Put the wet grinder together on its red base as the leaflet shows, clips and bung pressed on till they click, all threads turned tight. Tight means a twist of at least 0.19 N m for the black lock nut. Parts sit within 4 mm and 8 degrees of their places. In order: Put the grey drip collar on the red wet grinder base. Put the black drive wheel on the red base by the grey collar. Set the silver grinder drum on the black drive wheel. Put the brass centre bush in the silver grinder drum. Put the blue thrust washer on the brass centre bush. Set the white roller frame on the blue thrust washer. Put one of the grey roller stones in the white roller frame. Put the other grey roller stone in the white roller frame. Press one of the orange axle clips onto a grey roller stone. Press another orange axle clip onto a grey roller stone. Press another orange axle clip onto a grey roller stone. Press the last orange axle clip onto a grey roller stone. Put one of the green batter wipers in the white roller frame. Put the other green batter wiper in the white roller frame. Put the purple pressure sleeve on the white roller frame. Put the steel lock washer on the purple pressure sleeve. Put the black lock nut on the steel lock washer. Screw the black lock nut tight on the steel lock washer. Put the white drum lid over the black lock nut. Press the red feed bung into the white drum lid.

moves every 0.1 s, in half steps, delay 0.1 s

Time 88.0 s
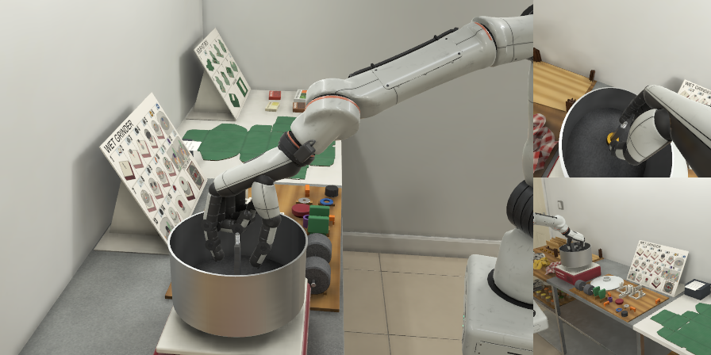C524 R489634478493598480404499529027t522533677i522600678m509561605r486557594l469555584e624551517

R504468502
R502484501
hold
hold
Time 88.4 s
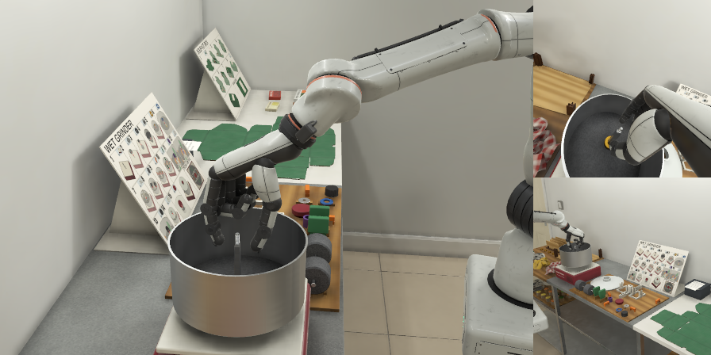C524 R490630478493598480404499529027t522533677i522600678m509561605r486557594l469555584e625551517

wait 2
Rt499499500i499502500
Rt500489502i499514502
Rt499472503i499526502
Rt500464500i500538498
Rt501466497i501528497
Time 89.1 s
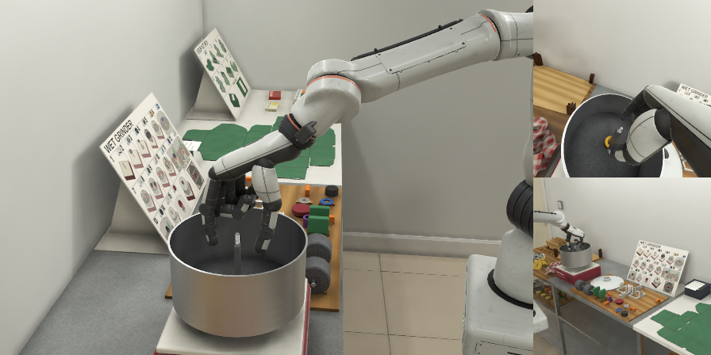C524 R490630478493598480404499529058t521513680i521622681m509562605r486557594l469555584e625551517

Rt501478496i501520496
hold
hold
hold
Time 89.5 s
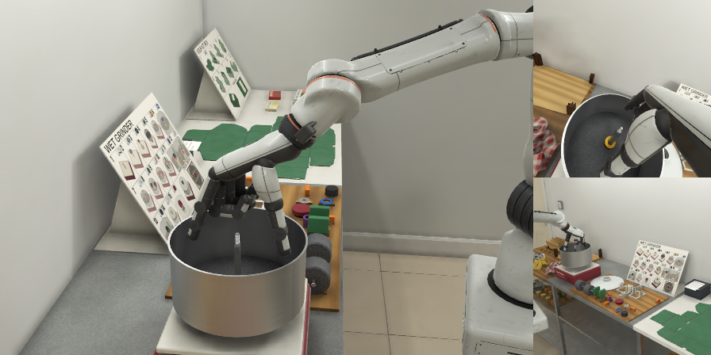C524 R490630478493598480404499529099t522485675i522649676m509562605r486557594l469555584e625551517

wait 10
R503482503t500502501i500492502
R504464506500502500500t500507501i500486502
R506440516500504500500t500511501i500484501
R513426530503506499500t500513501i500488500
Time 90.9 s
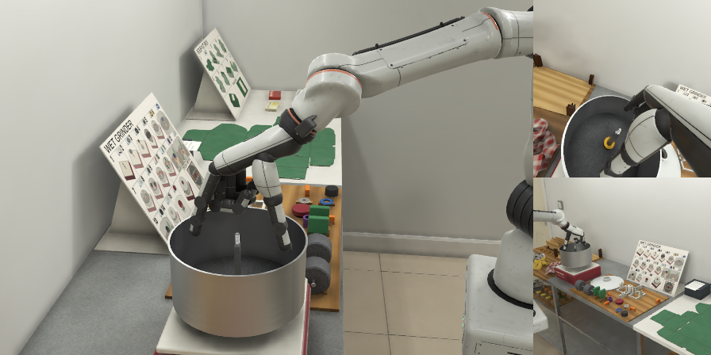C524 R490625479493598480405499530090t522488676i522636678m509562605r486557594l469555584e627551518

R521432554503510499500i500489500
R529452575502514496500i500488500
R533478590503518495500t499503498i499489500
R536498598504520495500t499509499i499489496
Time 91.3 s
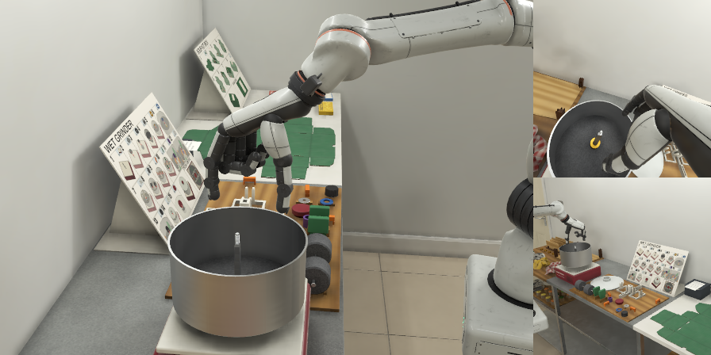C524 R495613492492598481408500538070t522500677i522620678m509562605r486557594l469555584e634550521

R536514598504520495500t500511500i500488489
R536524598504520495500t500512500i502488481
R535532596504518495500t500512500i502491484
R535536596506518496500t500511496i501497491
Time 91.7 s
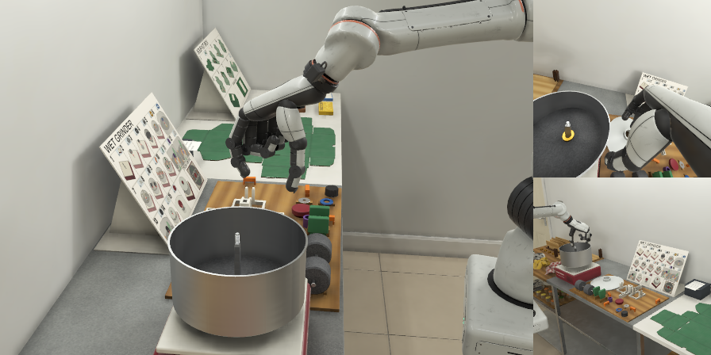C524 R502616513492598484414502552047t521514677i523603662m509562605r486557594l469555584e642550522

R535536596506520496500t500510491i500498497
R534536593504520495500t501510483
R534536593504520495500t501508484
R536538594506520496500t500503491
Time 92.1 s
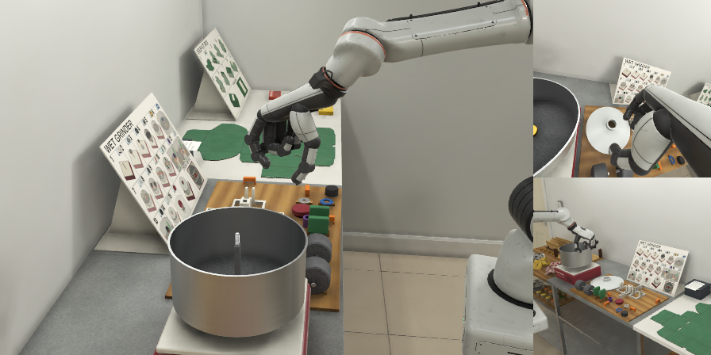C524 R510624533493599487423503563030t523529663i523600656m509562605r486557594l469555584e647550522

R535538596506520496500t500502496
R533538595504520495500t499501502i500497499m500500499r500500499
R533540595504520495500t500500499i500501500m500501500r500500501
R534538593506520496500t501501499i500499499r500499500
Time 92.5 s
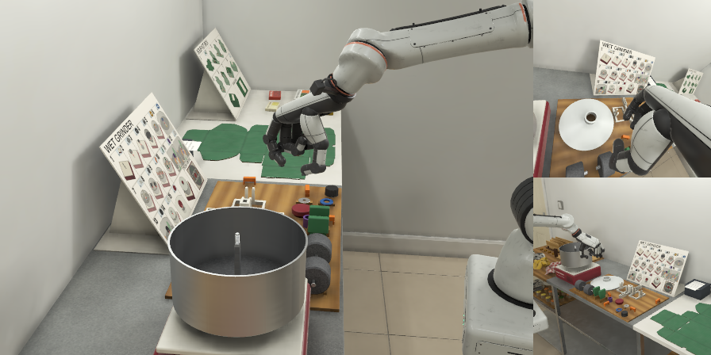C524 R518632554493599490433503574027t522532658i524599656m509562605r486557593l469555584e648550520

R535538596507520494500t502501496i500502500m500500501r500500501
R533536595506518496500t501501498
R534538593506520496500i500501501
R535538591506520496500
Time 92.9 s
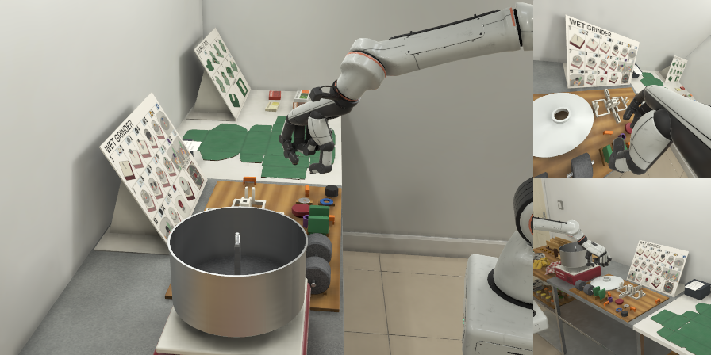C524 R525640574495600493444503583027t523533655i524600656m509562606r486557594l469555584e645550520

R534538593506520496500
R535538596506520496500
R532542592506520496500
R532546592506518496500
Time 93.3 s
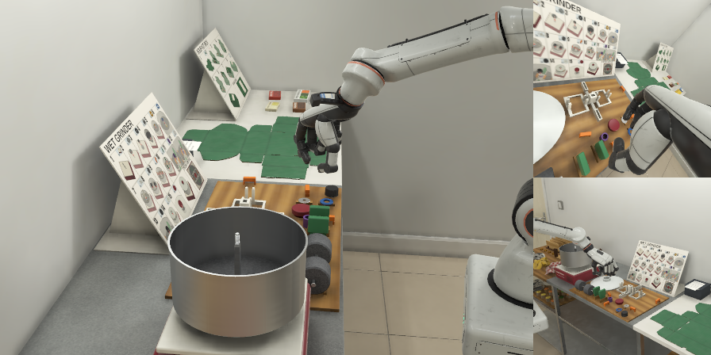C524 R533648594497600495457503590027t523533655i524600657m509562606r486557594l469555584e639550523

R532550588506518496500
R532554583506518496500
R529564580505518498500
R525572571505516498500
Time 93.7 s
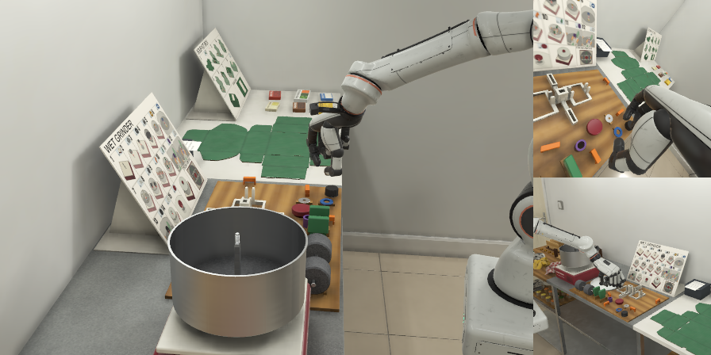C524 R540660613499600498469502595027t523533655i524600657m509562606r486557594l469555584e630551530

R521578556503512497500
R515578538503508497500
R510562520504504500500
R506540507
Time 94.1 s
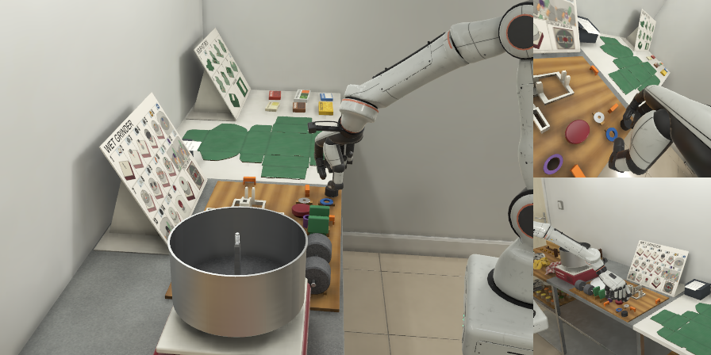C524 R544676624501600498477502597027t523533655i524600657m509562606r486557594l469555584e621553538

R502518501
hold
R501500498
hold
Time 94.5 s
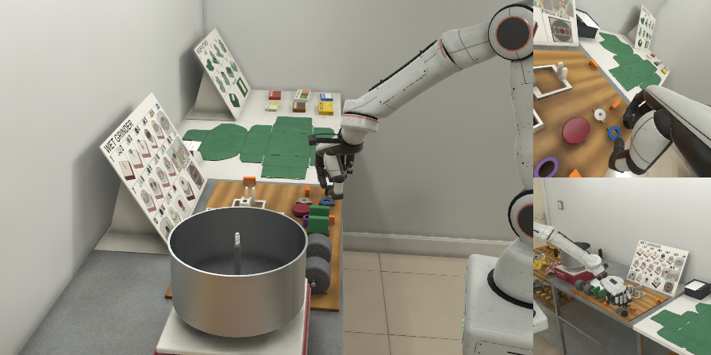C524 R544680625500600500477500597027t523533655i524600657m509562606r486557594l469555584e620554539

hold
hold
R501500498
hold
hold
R501498498
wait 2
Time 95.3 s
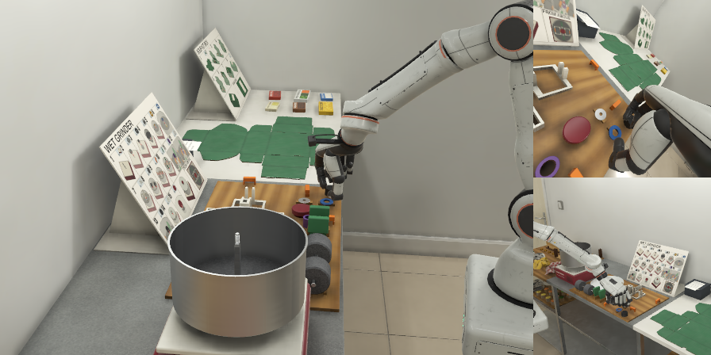C524 R544680624500600500477500597027t523533655i524600657m509562606r486557594l469555584e620554539

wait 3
R503510499
R503520499
R503528499500502500500
R500526500
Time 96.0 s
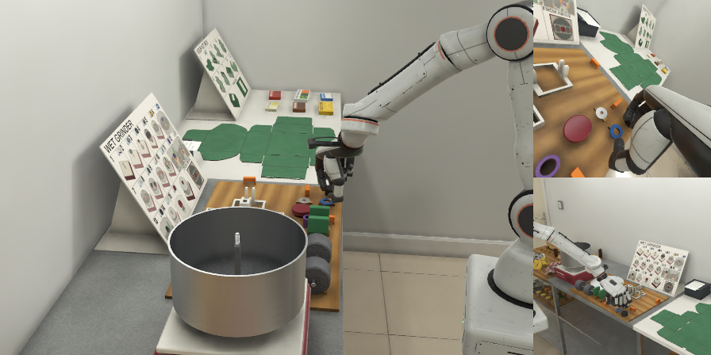C524 R544683624500600500477500597027t523533655i524600657m509562606r486557594l469555584e618555541

R500520500
R501514498
hold
hold
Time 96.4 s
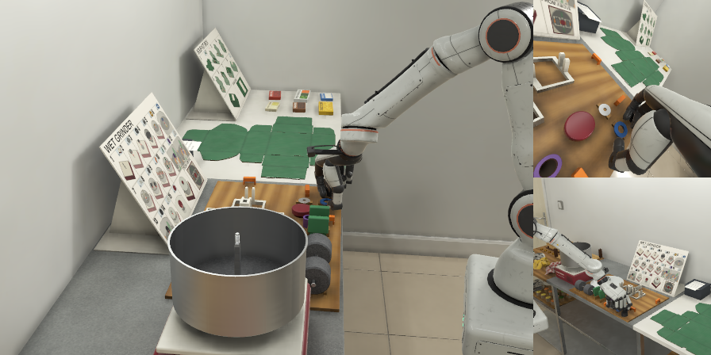C524 R544687624500600500477500597027t523533655i524600657m509562606r486557594l469555584e616555542

hold
hold
Rt500505500i500497500
Rt501507500i501495500
Ri501495500
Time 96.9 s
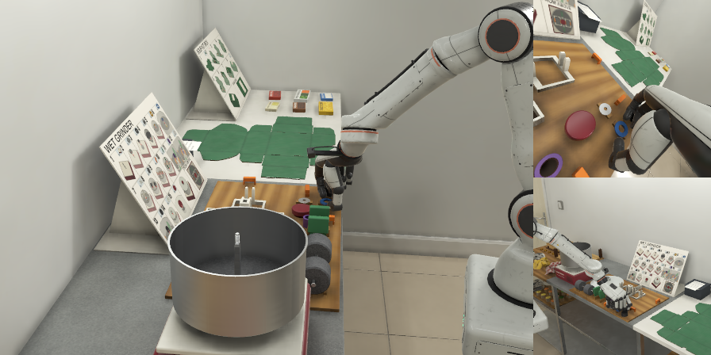C524 R544687624500600500477500597024t523535655i524599657m509562606r486557594l469555584e616555542

Ri500495500
Ri500495500
Rt500501500i500495500
Rt500502500i501495500
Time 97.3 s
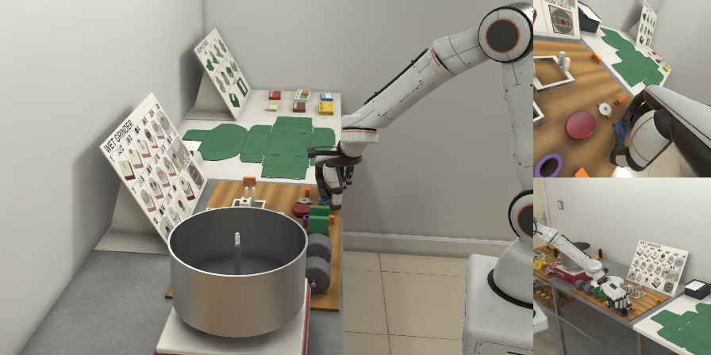C524 R544687624500600500477500597016t524540655i524592657m509562606r486557594l469555584e616555542

Rt500503500i501495500
Rt500499499i500499499r500500499
Rt500501498i500497498m500500497r500500497l501501498
Rt500503498m500499495r500500496l501501496
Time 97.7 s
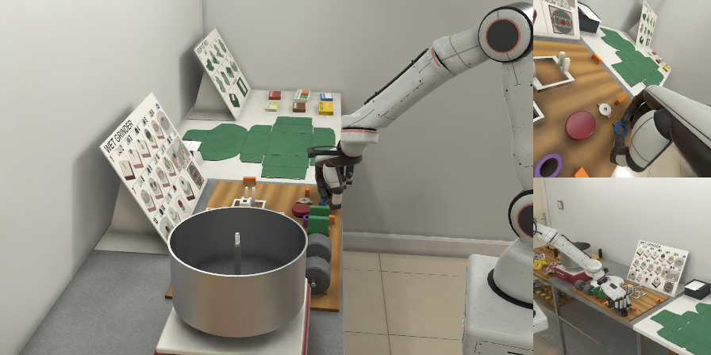C524 R544687624500600500477500597014t524540655i525590657m509562606r486557594l469555584e617555542

Rt500504499i500496499r500500496
Rm500500495r500500496l501501496
Rm500500495r500500496l501501497
R502500501t501504499m500500496r500501496l501501497
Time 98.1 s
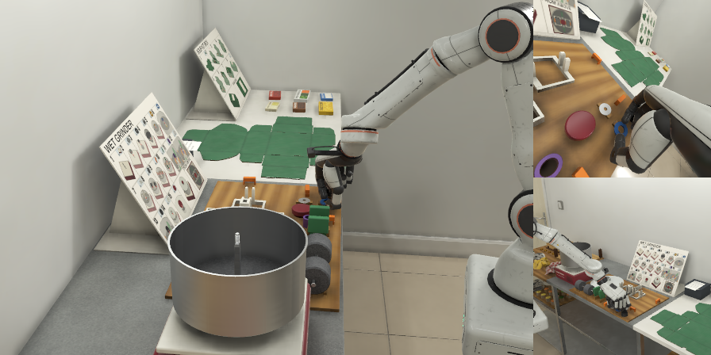C524 R544687624500600500477500597013t524541654i525589656m509561599r486557588l470557579e617555542

Rm500500496r500501496l500501497
Rm500501496r500501496l500501497
R501496498
R501490498m500502498r499502498l500501498
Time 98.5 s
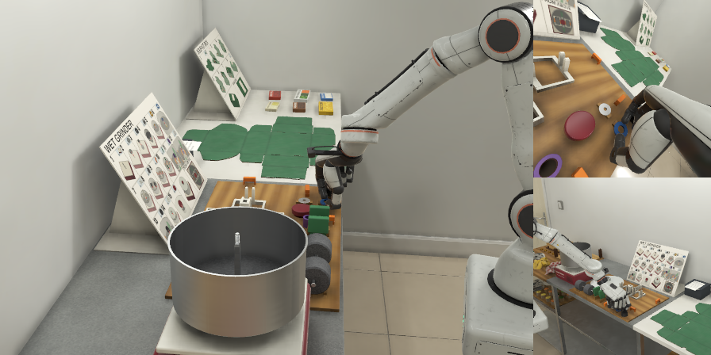C524 R544687624500600500477500597013t524541654i525589656m509562593r486558583l470558575e617555542

R500484500
R500478500
R500466496
R498448490500498500500
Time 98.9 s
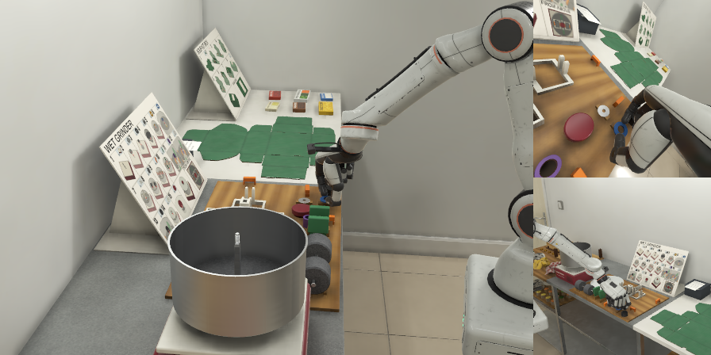C524 R544683624500600500478500597014t525541654i525589656m509563592r486560582l469559574e619554540

R493430477500494500500
R486420454498488499500
R478420433498484499500
R473430419498480499500
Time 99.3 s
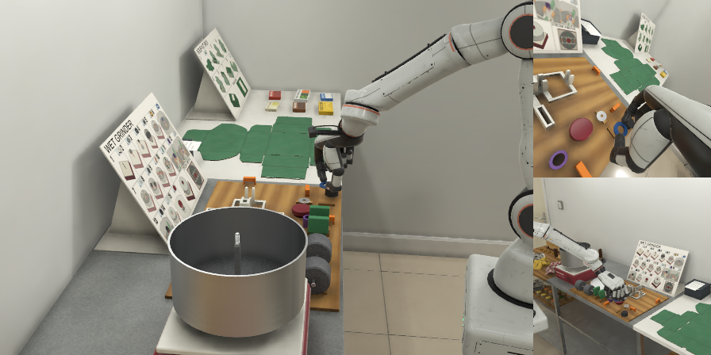C524 R541668617500600500472500596014t525541654i525589656m509563592r486560582l469559574e628551531

R470442413498478499500
R467450410498478499500
R467456405498478499500
R467460401496476498500
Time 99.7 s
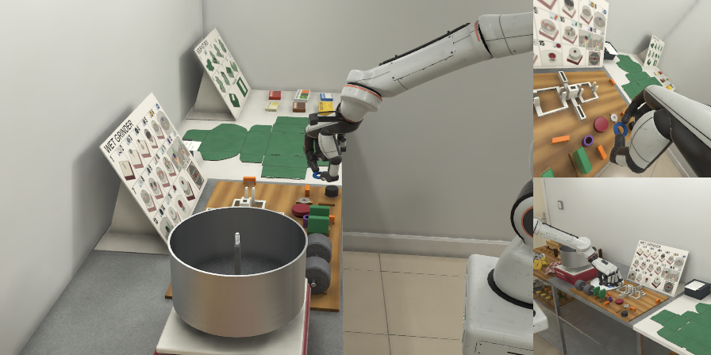C524 R534655598500600501457499590014t525541654i525589656m509563592r486560582l469559574e637550523

R467464401496476500500
R467466401496476500500
R465468400496476500500
R464468402497476501500
